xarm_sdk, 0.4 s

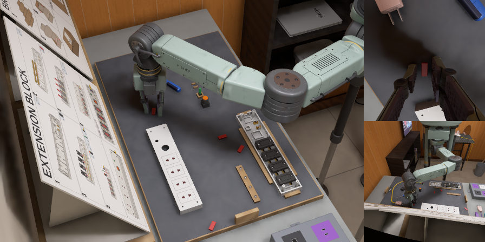R 796 -105 39, 0 0 -100, -96 28 0, 24. Base. Camera 972 861 1124, -17 -63 -76, -96 28 -2
arm.set_servo_cartesian([796.4, -104.7, 39.2, -179.9, 0.3, -106.4])
arm.set_gripper_position(169)
base.move(0.0, 0.0, 0.0)

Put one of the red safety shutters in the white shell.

arm.set_servo_cartesian([795.8, -104.5, 37.6, -179.9, 0.3, -106.4])
arm.set_gripper_position(56)
base.move(0.1, 0.0, 0.0)
